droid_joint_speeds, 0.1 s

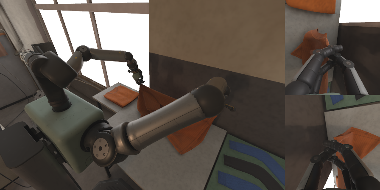R joints -46 139 21 76 -36 26 -48, 705 -476 312, 42 1 -91, -91 6 -42, 0, tips 0 4 143, 23 -15 138, 0 15 151, -23 -15 138. L joints 118 17 -125 75 -57 11 -33, 743 141 312, 43 0 -90, 90 -6 43, 0, tips 0 -7 141, 23 15 138, 0 -19 152, -23 13 138. Torso joints 787. Base. Camera -70 -500 924, 64 50 -59, 59 -81 -4

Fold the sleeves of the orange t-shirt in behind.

[-0.13, 0.05, 0.03, -0.12, 0.06, 0.03, 0.01, 1.00, 0.000, 0.000, 0.000, 0.000, 0.000, 0.000, 0.000, 0.000, 0.000, 0.000, 0.000, 0.000, -0.06, -0.03, -0.02, -0.10, 0.04, 0.01, -0.04, 1.00, 0.000, 0.000, 0.000, 0.000, 0.000, 0.000, 0.000, 0.000, 0.000, 0.000, 0.000, 0.000, -0.001, 0.000, 0.000, 0.00]
